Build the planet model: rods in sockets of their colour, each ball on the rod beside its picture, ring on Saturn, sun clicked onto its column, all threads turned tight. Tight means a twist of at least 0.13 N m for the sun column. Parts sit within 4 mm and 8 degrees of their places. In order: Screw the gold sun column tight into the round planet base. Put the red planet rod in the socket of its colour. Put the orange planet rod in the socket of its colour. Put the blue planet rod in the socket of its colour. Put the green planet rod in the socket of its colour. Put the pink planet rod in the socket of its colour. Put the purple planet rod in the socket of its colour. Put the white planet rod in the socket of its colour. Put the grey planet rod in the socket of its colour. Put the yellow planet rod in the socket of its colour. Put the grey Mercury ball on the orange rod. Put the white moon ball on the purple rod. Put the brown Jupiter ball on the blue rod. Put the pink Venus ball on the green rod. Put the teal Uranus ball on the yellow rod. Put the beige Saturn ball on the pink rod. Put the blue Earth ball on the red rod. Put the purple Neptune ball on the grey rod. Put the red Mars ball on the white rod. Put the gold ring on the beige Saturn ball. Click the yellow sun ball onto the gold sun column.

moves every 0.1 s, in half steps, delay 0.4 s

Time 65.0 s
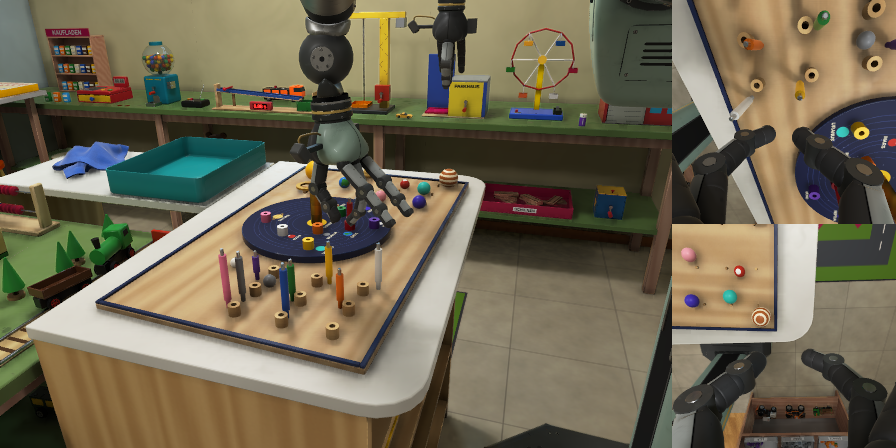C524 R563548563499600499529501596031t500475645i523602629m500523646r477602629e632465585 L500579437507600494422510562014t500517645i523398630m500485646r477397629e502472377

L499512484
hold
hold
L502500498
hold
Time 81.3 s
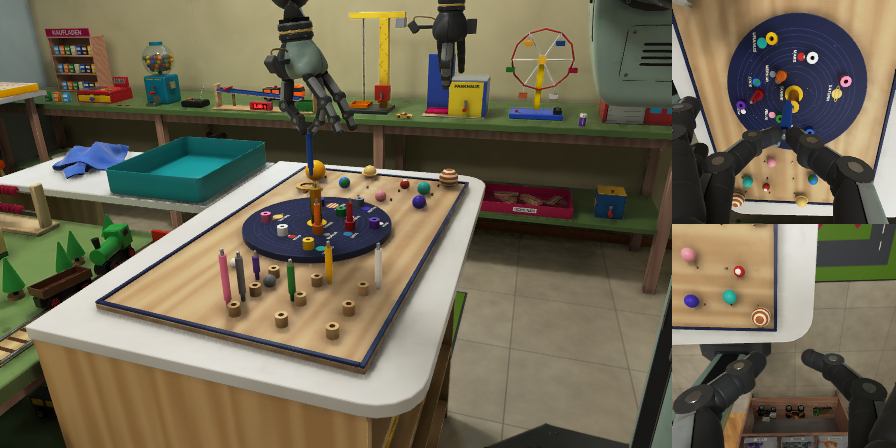C524 R563548564499600499529501596031t500475645i523602629m500523646r477602629e632465585 L487555489508600495415510551001t500510644i523421645m500491646r477422645e510461424

L505544542
L503538517
L500526500
L501514496
L503506497
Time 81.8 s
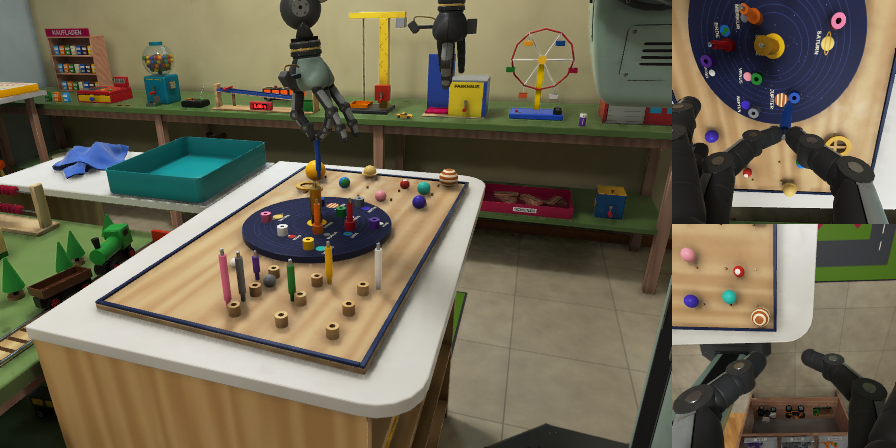C524 R563548564499600499529501596031t500475645i523602629m500523646r477602629e632465585 L489565513509599494415510551001t500510644i523421645m500491646r477422645e523474451

L503502497
hold
hold
hold
hold
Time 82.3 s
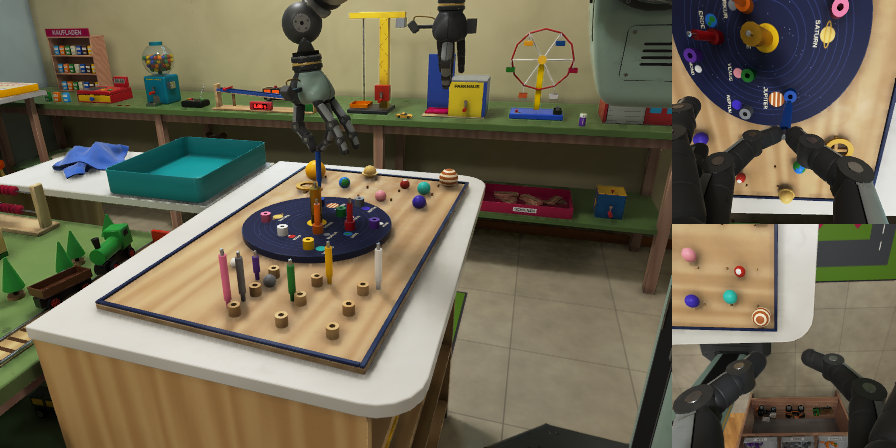C524 R563548563499600499529501596031t500475645i523602629m500523646r477602629e632465585 L489571514508600495415510551001t500510644i523421645m500491646r477422645e525480455

hold
L503498495
L504498493
hold
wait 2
L501512494
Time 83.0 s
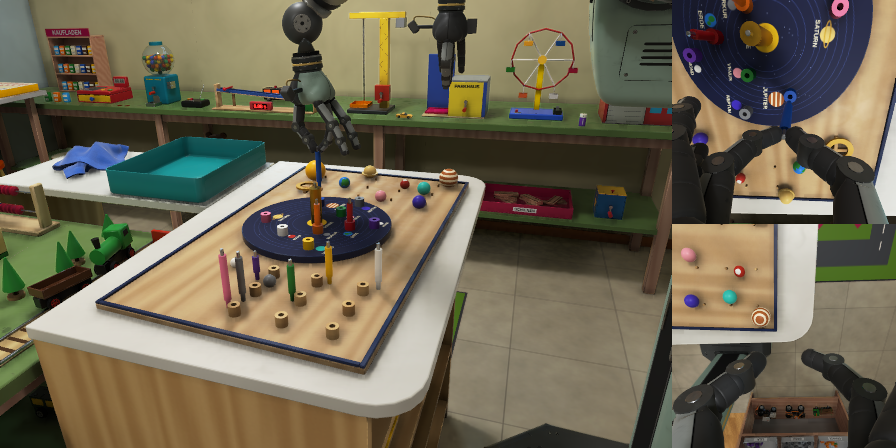C524 R563548564499600499529501596031t500475645i523602629m500523646r477602629e632465585 L489571514508600495415509551001t500510644i523421645m500491646r477422645e525480455

L501526494502500502500
L503524495
L503516495
L503510497
L503508497
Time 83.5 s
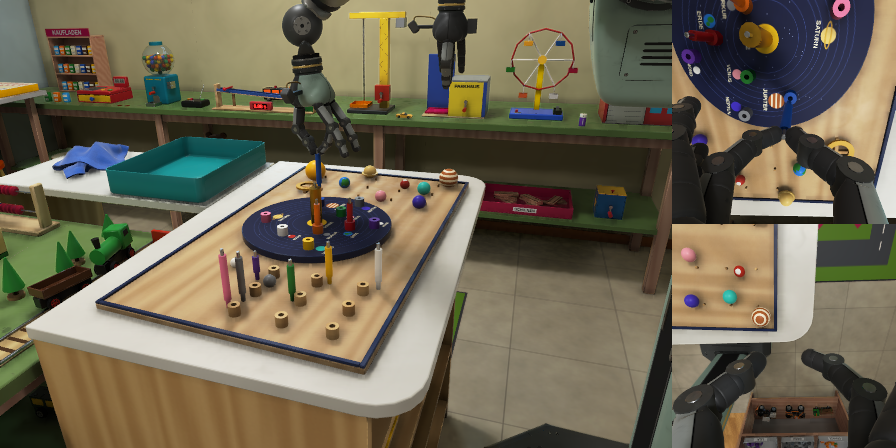C524 R563548564499600499529501596031t500475645i523602629m500523646r477602629e632465585 L489573514508600495415509551001t500510644i523421645m500491646r477422645e524481454

L503508497
L501510494
hold
hold
L503500497
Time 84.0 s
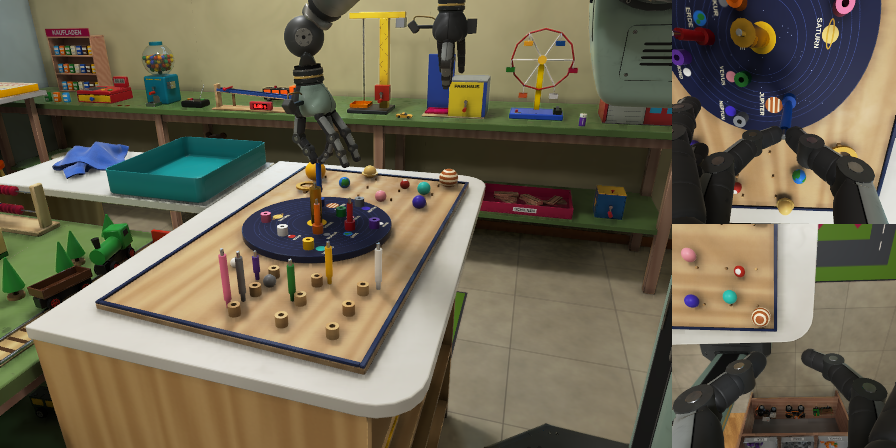C524 R563548564499600499529501596031t500475645i523602629m500523646r477602629e632465585 L489577514507600495414508551001t500510644i523421645m500491646r477422645e523483454

hold
Lt500493497m500512495
L503504495m500513495
L503510495t500492497
L503514495
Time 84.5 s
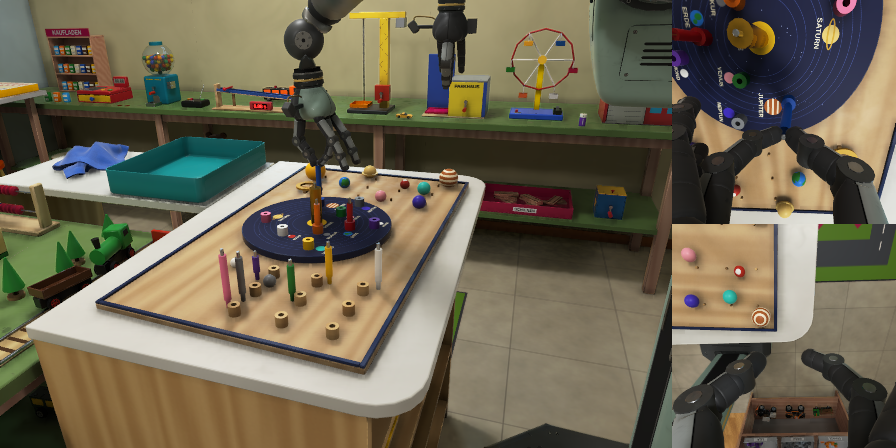C524 R563548563499600499529501596031t500475645i523602629m500523646r477602629e632465585 L489578513507600496414508551001t500510644i523421645m500491646r477422645e523484454

L503514497
L503514497
L503514495
L503520495
L503524495500500498500
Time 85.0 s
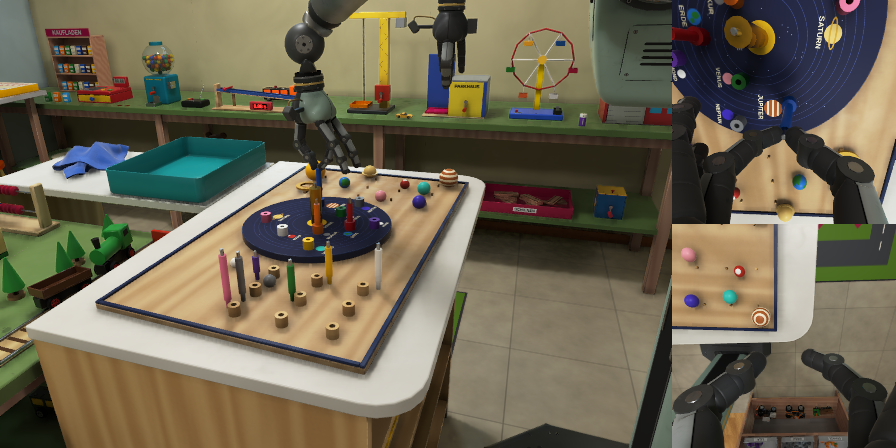C524 R563548563499600499529501596031t500475645i523602629m500523646r477602629e632465585 L489580513507600496414508551000t500510645i523421645m500492646r477422645e523485454

hold
L503524495t500496499i500497498m500508498r500497498
Li500494497r500494497
Li500493496r500493496
L505522495t500497499i500496498m500506499r500496498
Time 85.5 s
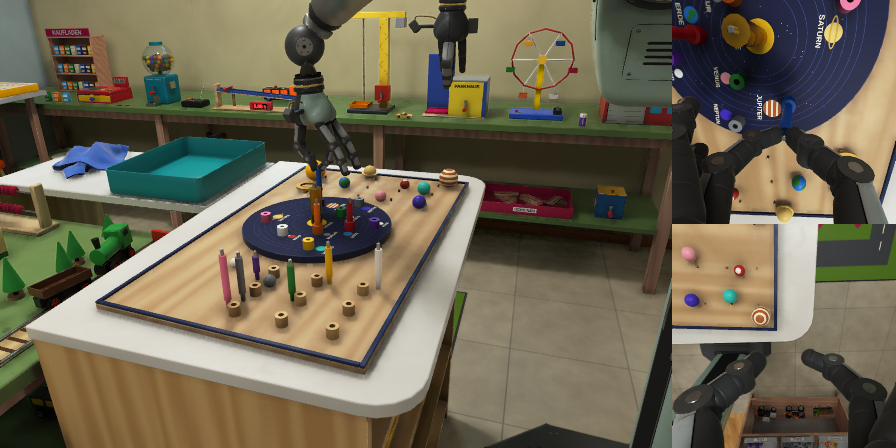C524 R563548563499600499529501596031t500475645i523602629m500523646r477602629e632465585 L489581514507600496414508551000t500510644i523421645m500492645r477422645e524487455

L503512495t500499500i500502501m500502500r500502501
L503500497t500501500i500505502m500500501r500505502
L503498497m500499500
Lt500501500
Lt500502500m500499499
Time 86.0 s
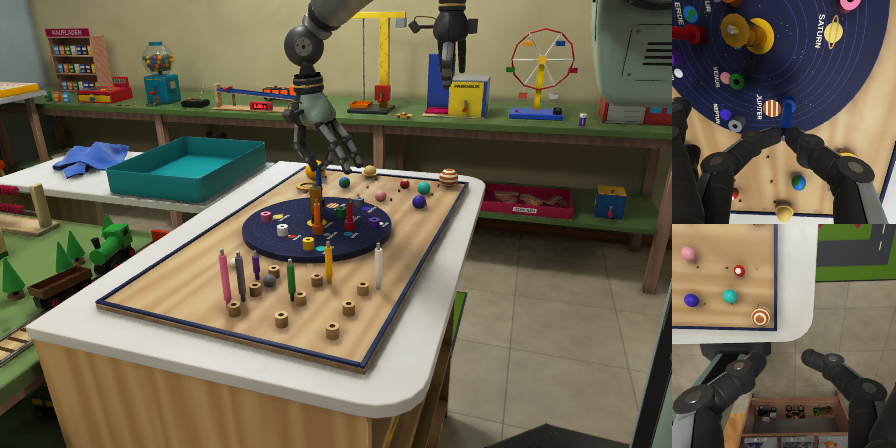C524 R563548563499600499529501596031t500475645i523602629m500523646r477602629e632465585 L489581514507600496414508551001t500510644i523415642m500491645r477416642e524487455

L503494495t500504500m500497499
L503484495t500506500m500496499
L502474488i500498500m500497500r500498500
L497470454i500488494m500498501r500488494
L495472419i500484490m500498501r500484490
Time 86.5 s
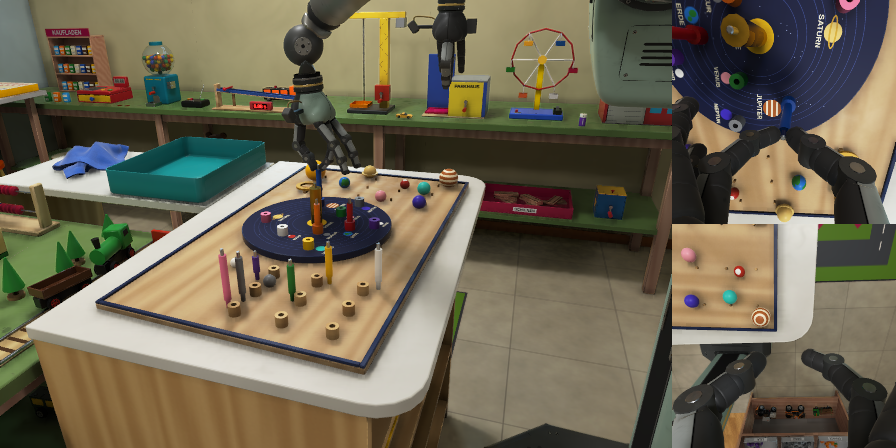C524 R563548563499600499529501596031t500475645i523602629m500523646r477602629e632465585 L489581514508600496414509551004t500511644i523421644m500489646r477421644e523486454

L493480398t500501501i500484489r500484489
L494490392i500488491m500499501r500488491
L496498393i500492494r500492494e458476407
L496500395i500495496r500495496
L495504397
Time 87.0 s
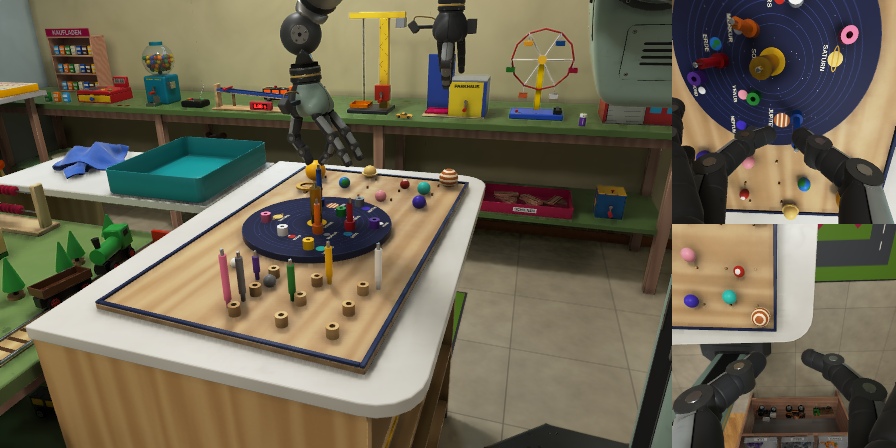C524 R563548564499600499529501596031t500475645i523602629m500523646r477602629e632465585 L488574503507600496414508551013t500516644i523409638m500485646r477409638e515478444

L493504396r500498498
L492506394i500499499
L492506394
L493506396
L493508396498500500500e500492422
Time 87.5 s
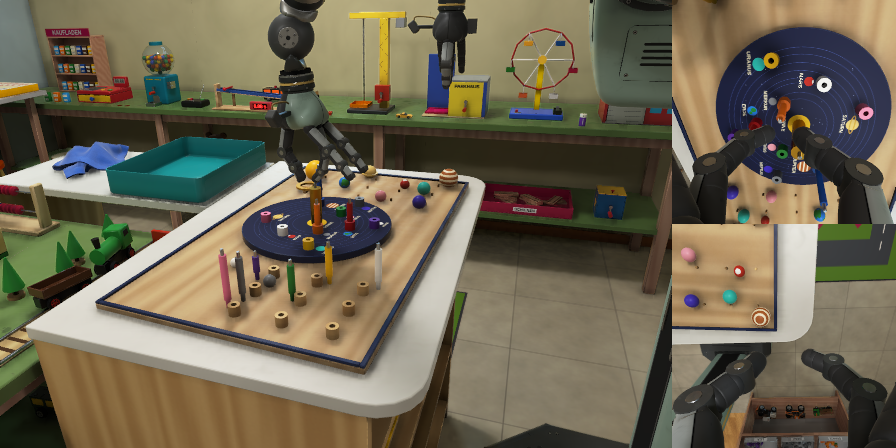C524 R563548564499600499529501596031t500475645i523602629m500523646r477602629e632465585 L485574474507600496415508551015t500517645i523398630m500484647r477399630e503471415

L494510394e504496423
L493510398e504518413
L494514403e507526420
L494518413
L497520436
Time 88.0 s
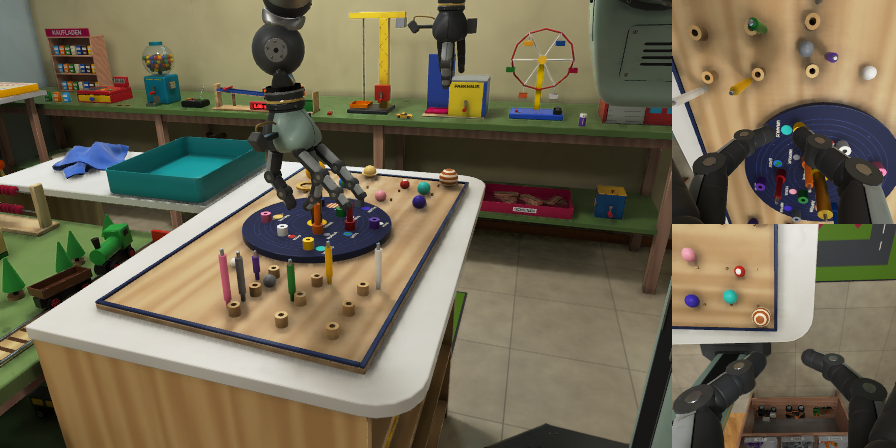C524 R563548563499600499529501596031t500475645i523602629m500523646r477602629e632465585 L483577446507600496415508551015t500517645i523398629m500484647r477398629e501470390

L498520461
L500512482
L501504494
hold
L502498498
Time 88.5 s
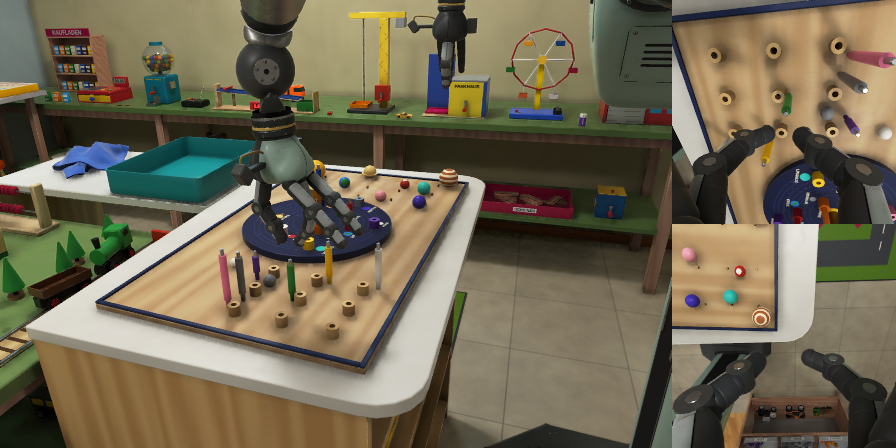C524 R563548563499600499529501596031t500475645i523602629m500523646r477602629e632465585 L481581424507600496415509551015t500517645i523398629m500484647r477398629e503473369

hold
hold
L502498502
hold
hold
L500500498
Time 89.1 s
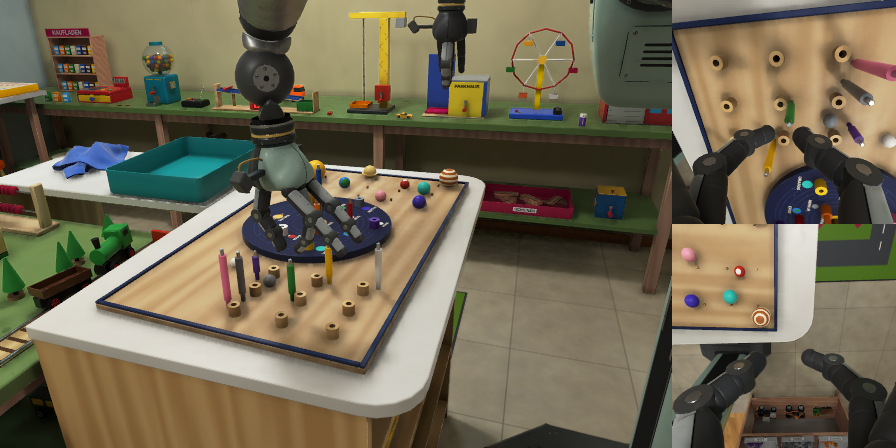C524 R563548563499600499529501596031t500475645i523602629m500523646r477602629e632465585 L481583423507600495415509551015t500517645i523398629m500484647r477398629e503474368

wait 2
L500508498
L500518498e494520507
L500524498e493530503
L502526498e494532501
L502518498
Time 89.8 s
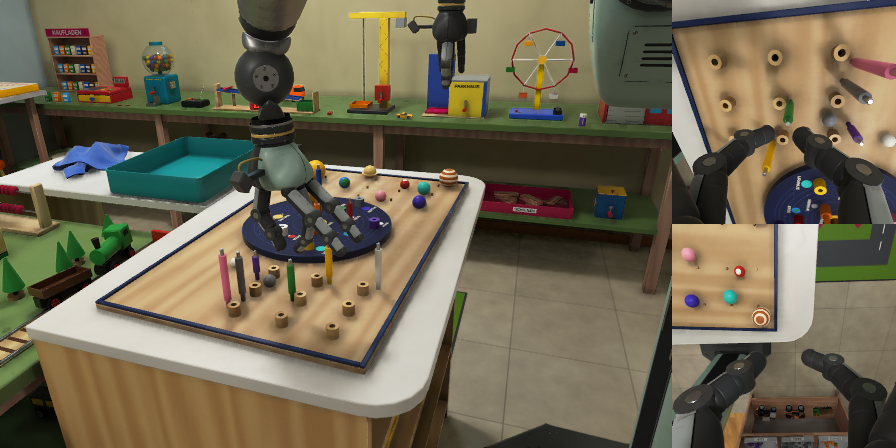C524 R563548563499600499529501596031t500475645i523602629m500523646r477602629e632465585 L481583423507600495415509551015t500517645i523398629m500484647r477398629e503474368

L502510498
hold
hold
hold
Lt500496500m500504500
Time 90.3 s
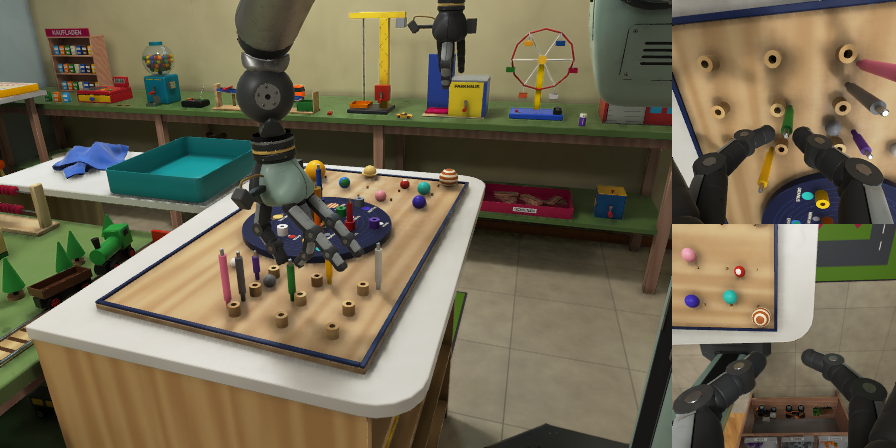C524 R562548563499600499529501596031t500475645i523602629m500523646r477602629e632465585 L481588423508600495415509551015t500517645i523398629m500484647r477398629e502480368

Lt500494500m500505500
Lm500506500
Lt500494500m500506500
Lt500494500m500506500
Lt500499499m500502499
Lt500497498i500501501m500506497r500501501
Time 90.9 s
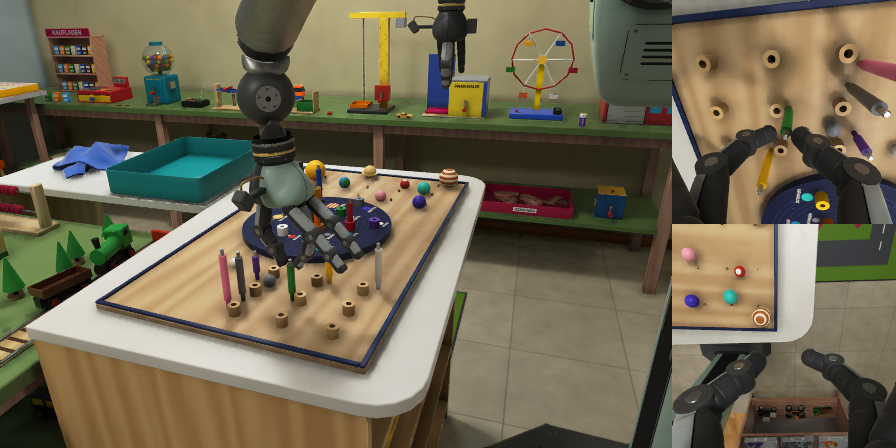C524 R563548563499600499529501596031t500475645i523602629m500523646r477602629e632465585 L481589424507600495415509551010t500515645i523398629m500487647r477398629e502480368

Lt500494496i500506505m500511494r500504504
L502486500r500506505
L503462505t500493497i500506505m500510496r500506505
L509446526i500506505r500506505
L517442557i500507505r500506505
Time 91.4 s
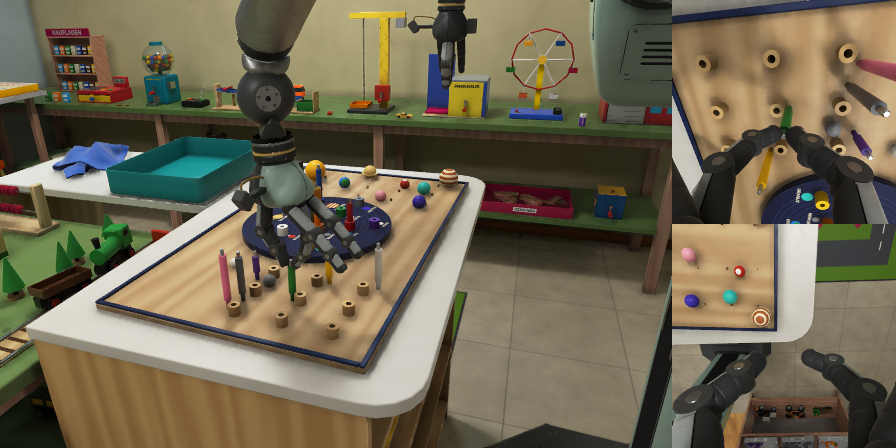C524 R563548563499600499529501596031t500475645i523602629m500523646r477602629e632465585 L481589424507600495415509551003t500511645i523398629m500491647r477398629e502480368

L522448580t500494498i500507505r500507505
L523458593i500507504r500507505e490476578
L525468595i500507504
L526474598i500507504r500505503
L527478596i500507504r500503502
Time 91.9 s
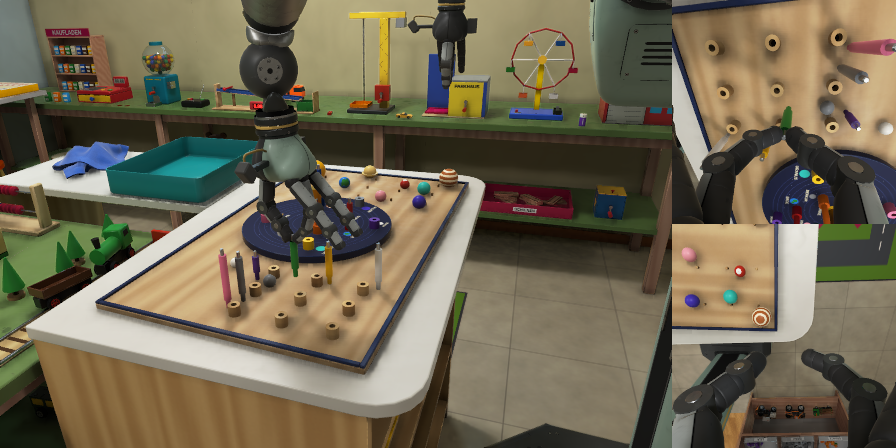C524 R563548563499600499529501596031t500475645i523602629m500523646r477602629e632465585 L482579430507600496415508551001t500510644i523406636m500492646r477405636e502476371

L527480596e503492593
L527484596i500504502r500502501e512478597
L526486598i500503501r500501500e518480598
L527488596
L527492596i500502501r500502501
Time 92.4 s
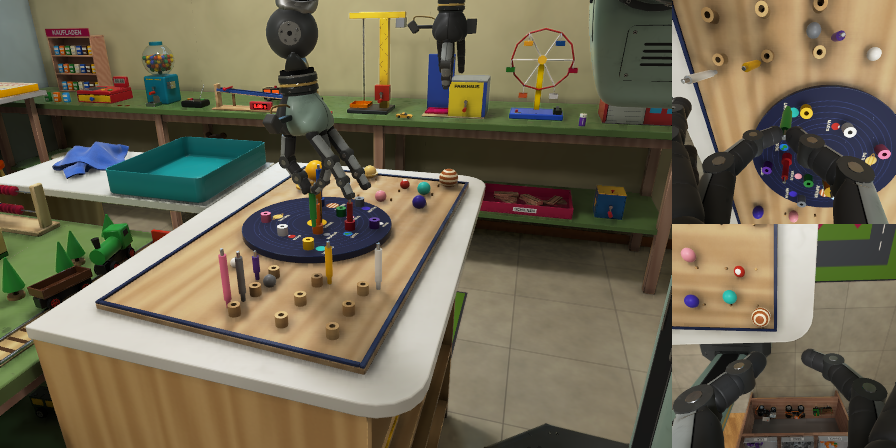C524 R563548564499600499529501596031t500475645i523602629m500523646r477602629e632465585 L489571456507600495415509551001t500510645i523416643m500492646r477413641e500472393

L524502591r500504502
L523510585
L519520565
L512528539m500509496r500502501
L505526513
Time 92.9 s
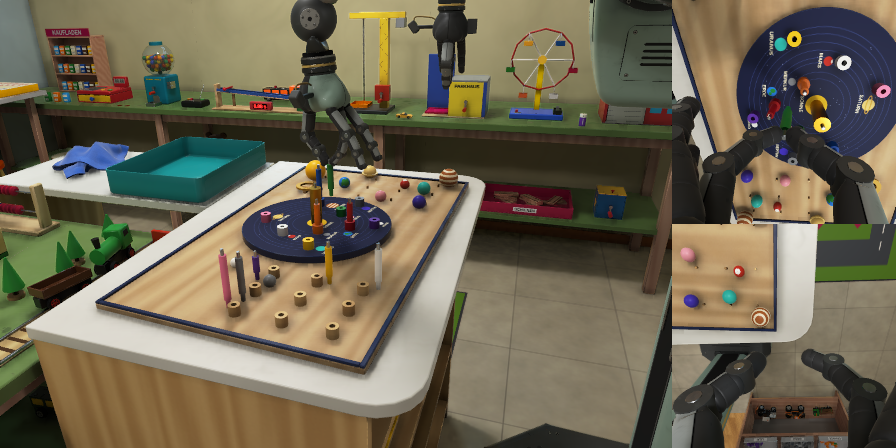C524 R563548564499600499529501596031t500475645i523602629m500523646r477602629e632465585 L496568483507600495415509551001t500510645i523421645m500492646r477415642e505469418

L502518500
L500510498
hold
L503500497
L503500497
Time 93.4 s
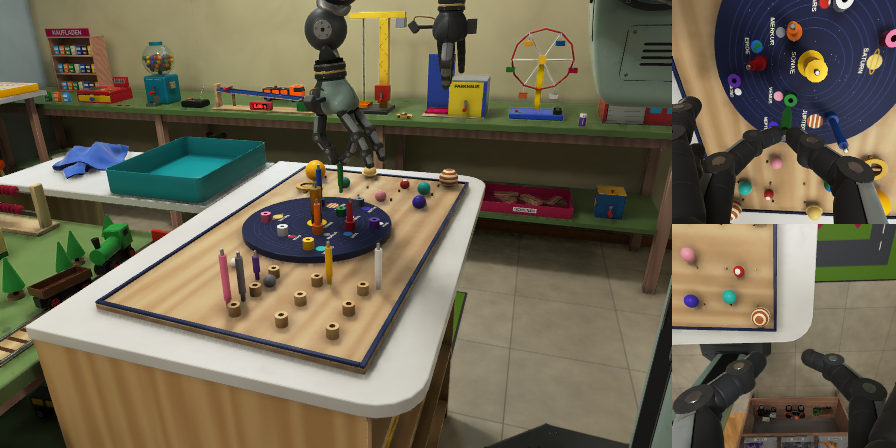C524 R563548564499600499529501596031t500475645i523602629m500523646r477602629e632465585 L500573499508600495415509551001t500510645i523422645m500492646r477419644e510475434

hold
hold
hold
hold
hold
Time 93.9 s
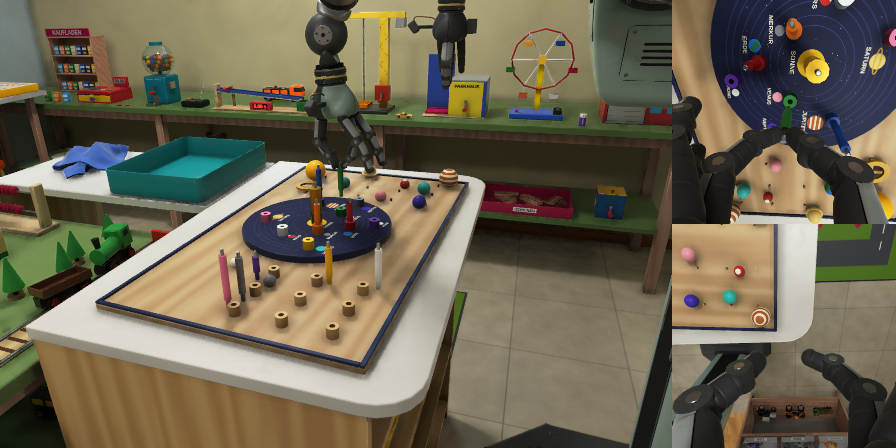C524 R563548564499600499529501596031t500475645i523602629m500523646r477602629e632465585 L500575499507600495415509551001t500510645i523422645m500492646r477420644e510476434

L501498496
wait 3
L502514498
L502526498500500502500
L500526498
L500516498
L501510496
L503506497
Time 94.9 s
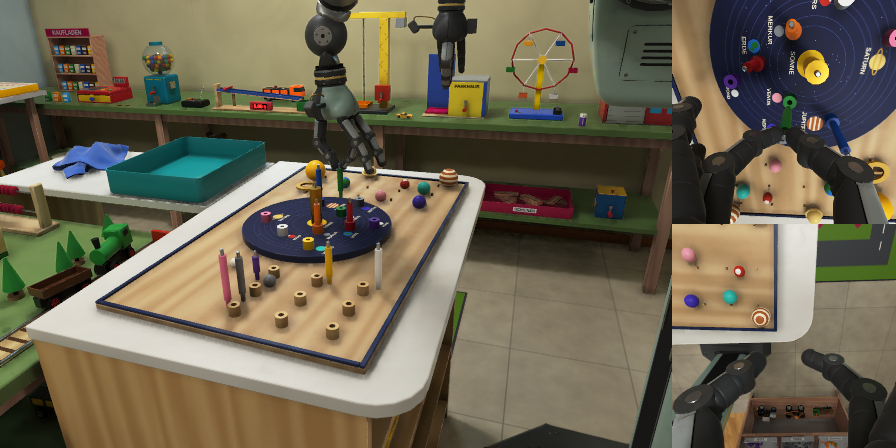C524 R563548563499600499529501596031t500475645i523602629m500523646r477602629e632465585 L500576499507600495415509551001t500510645i523422645m500492646r477420644e510477434

L500508498
L500510498
hold
L503502497
hold
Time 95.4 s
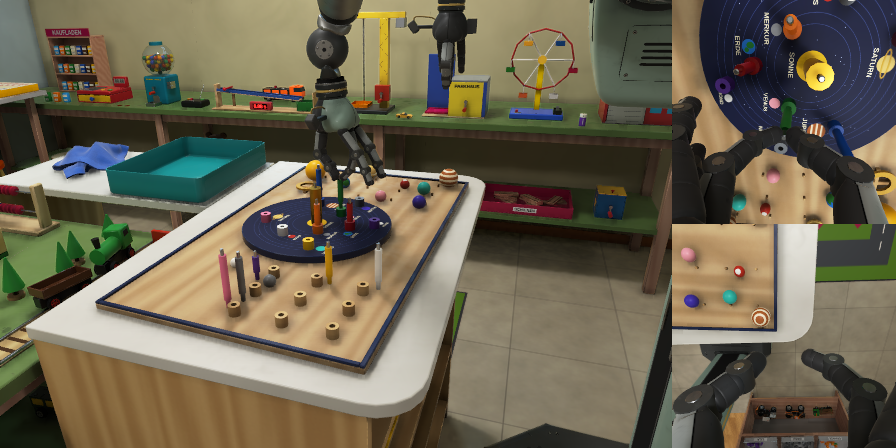C524 R563548563499600499529501596031t500475645i523602629m500523646r477602629e632465585 L500581499507600495414508551001t500510645i523422645m500492646r477420644e510480435

hold
L501506496t500492497m500511496r500501500
L501510496m500512495
L503514497r500502500
L503514497r500502501
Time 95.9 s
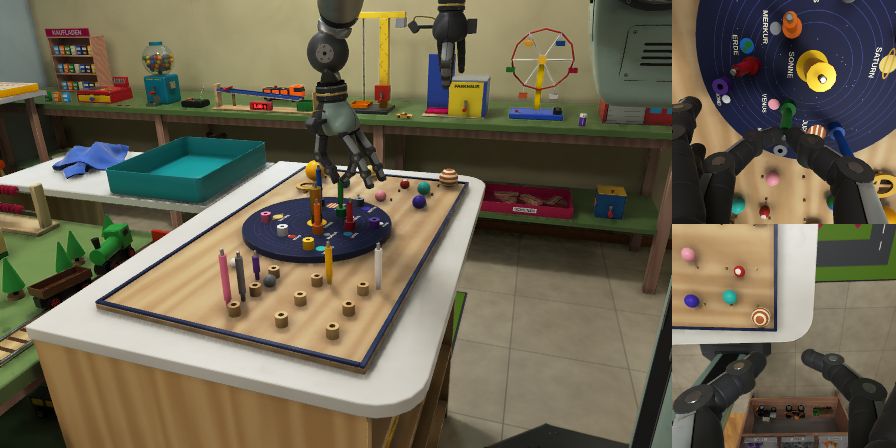C524 R563548563499600499529501596031t500475645i523602629m500523646r477602629e632465585 L500583499507600495414508551001t500510645i523422645m500492646r477420644e510481435

L503516497
L501516496
L503520495
L503524495
Lt500496498i500497498m500508497r500497498
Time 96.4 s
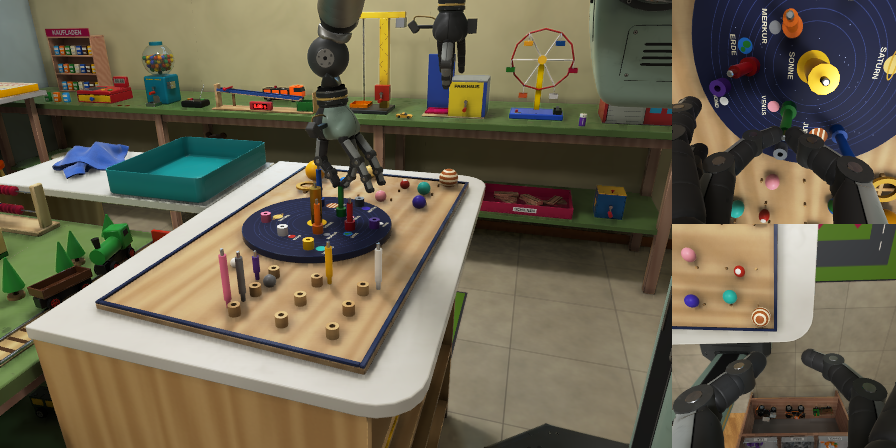C524 R563548563499600499529501596031t500475645i523602629m500523646r477602629e632465585 L500585499507600495415508551001t500510645i523422645m500492646r477422645e510482436

Li500494497r500494497
Li500492496m500508498r500492496
Li500493496r500493496
L503520495t500497499i500497498m500506499r500497498
L503510495t500499500i500502501m500502500r500502501
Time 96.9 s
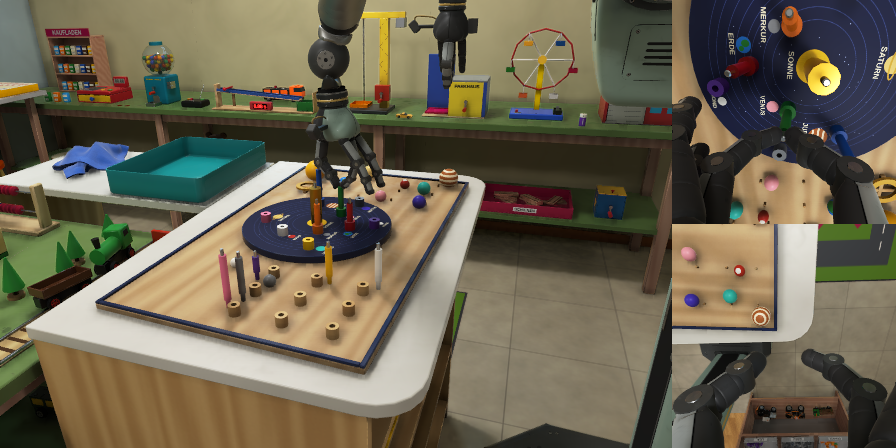C524 R563548563499600499529501596031t500475645i523602629m500523646r477602629e632465585 L500585499506600495414508551000t500509644i523422645m500492645r477422645e510483436

L501500496t500501500i500504502m500500501r500504502
L501498496m500499500
L503498497t500501500
Lt500501500m500499499
L503494497t500503500m500497499
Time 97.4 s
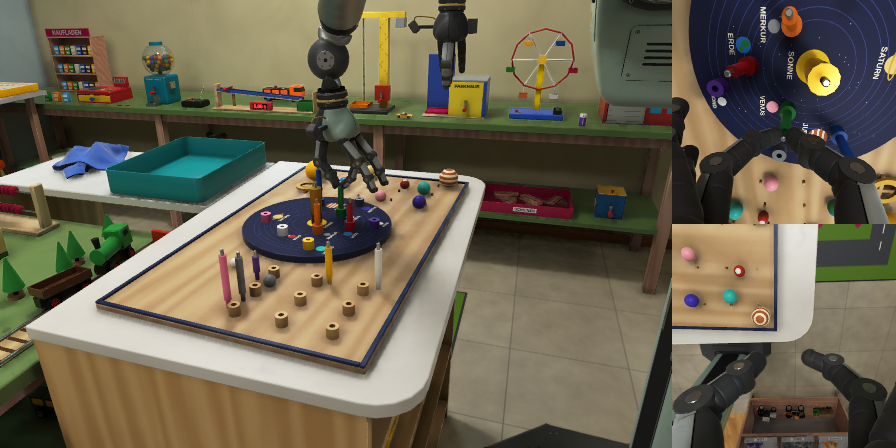C524 R563548563499600499529501596031t500475645i523602629m500523646r477602629e632465585 L500586499506600495414508551001t500510644i523414641m500491645r477415641e510483436

L501484496t500504500
L498470491m500498500
L486454468t500503500i500493496m500499501r500493496e493464476
L471446443500502500500t500502501i500488493m500498502r500486492
L459454422500504500500t500502501i500487492r500484490
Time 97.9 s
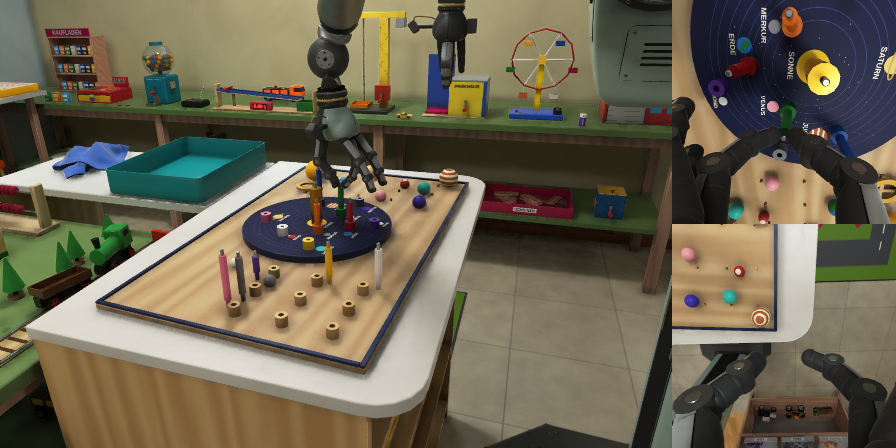C524 R563548563499600499529501596031t500475645i523602629m500523646r477602629e632465585 L500585499507600495415508551004t500511644i523418643m500490645r477418643e510482436

L456470409500504500500t500502501i500489492m500498501r500487491
L454484406500504500500i500490493r500492493
L451490406500504500500r500495496
L453492406500506498500i500495496r500497497
L453494406r500498498
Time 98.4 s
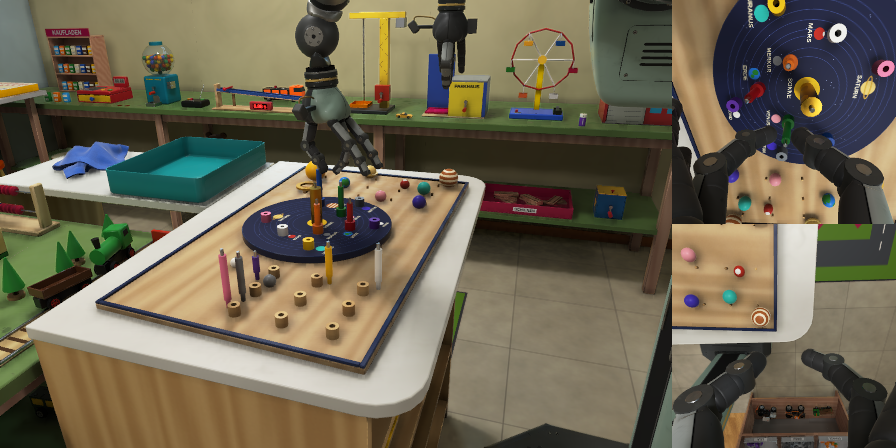C524 R563548564499600499529501596031t500475645i523602629m500523646r477602629e632465585 L494574488506600495415508552012t500516644i523408637m500486646r477407637e506473425

L453496404500504500500e495488438
L453498404500504500500
L453498406500504500500
L451502404498504500500
L451502404498504500500
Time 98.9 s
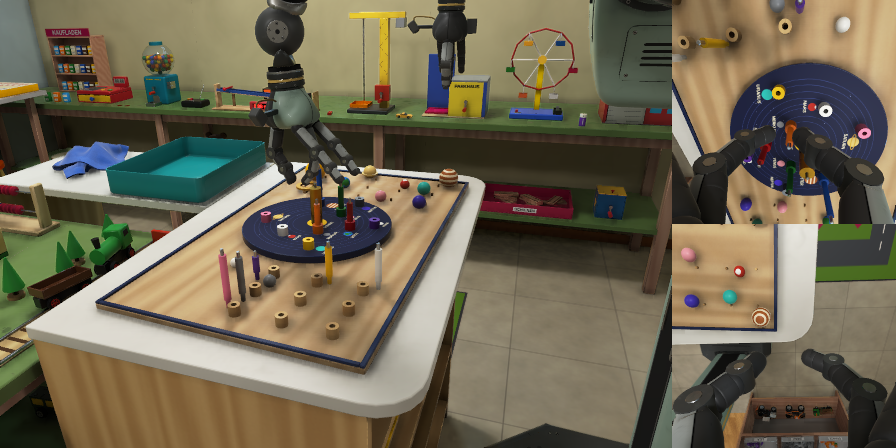C524 R563548563499600499529501596031t500475645i523602629m500523646r477602629e632465585 L482571466507600495417508556014t500517645i523398630m500485646r477399630e501470403

L453504406500504500500e501516449
L457508413500504500500e501518455
L461512422500504500500e501516467
L471514443
L482518461
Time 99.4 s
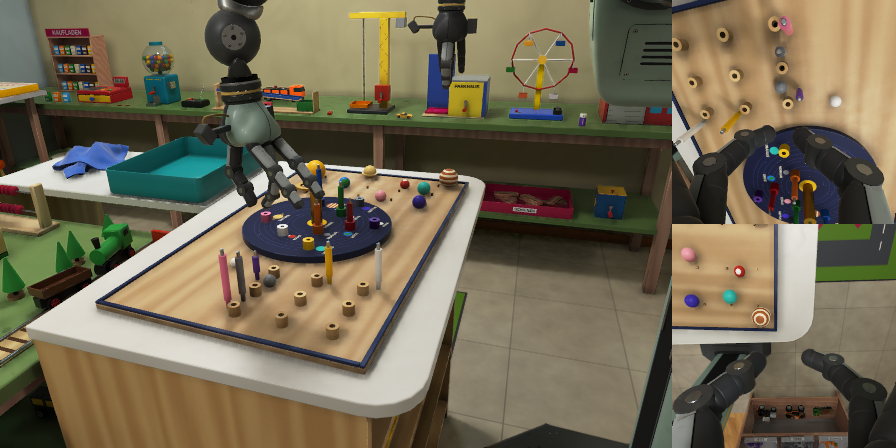C524 R563548563499600499529501596031t500475645i523602629m500523646r477602629e632465585 L467571438507600495420509559014t500517645i523398629m500485646r477398629e501468386

L492512482
hold
hold
hold
L502498498500502500500
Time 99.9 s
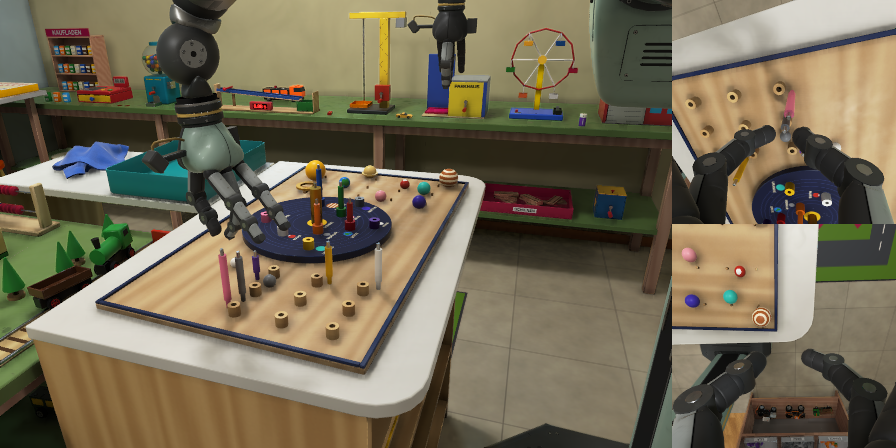C524 R562548563499600499529501596031t500475645i523602629m500523646r477602629e632465585 L458575420508600495422509561014t500517645i523398629m500485646r477398629e502472377

hold
L502506500
L502516500e495520505
L502524500e493530503
L502526498e493530503
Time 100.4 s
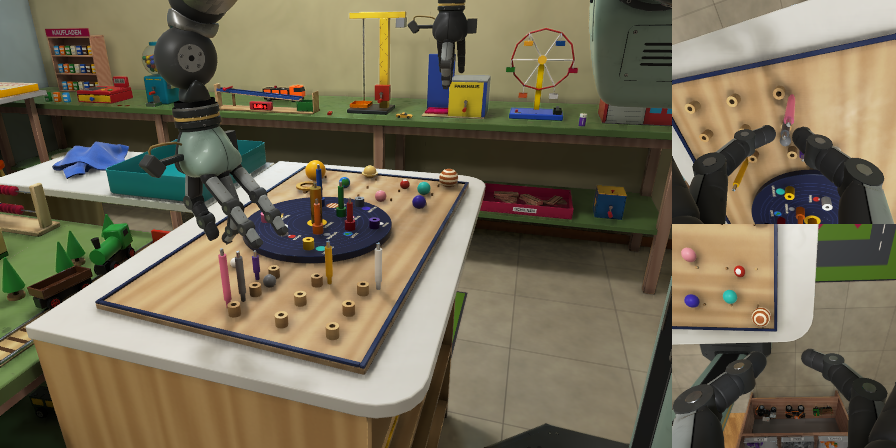C524 R563548563499600499529501596031t500475645i523602629m500523646r477602629e632465585 L457576419507600495422509562014t500517645i523398629m500485646r477398629e502472377

L500518498e495520505
L502510498e499506506
L502504498e499502506
hold
hold
